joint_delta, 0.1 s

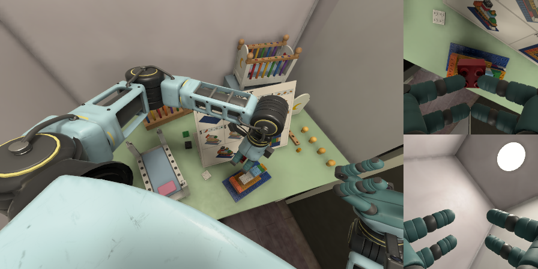R joints -29 10 6 137 -21 64 98, 298 -166 469, 16 50 85, -1 -86 51, 34, tips 19 -25 109, 19 25 109, -19 25 110, -19 -25 110. L joints 73 22 -84 110 -105 93 72, 364 0 182, -1 -4 -100, 96 -27 0, 12, tips 19 15 109, 19 -14 108, -19 -8 105, -19 8 105. Torso joints 732. Base. Head 29 57. Camera 112 33 659, 47 26 -84, 48 -88 0

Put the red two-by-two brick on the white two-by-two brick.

R500500500500500500500501t500500501i500500501m500500500r500500500 L464424440451451450411488t500496498i500508495m500500500r500499500 B500500500
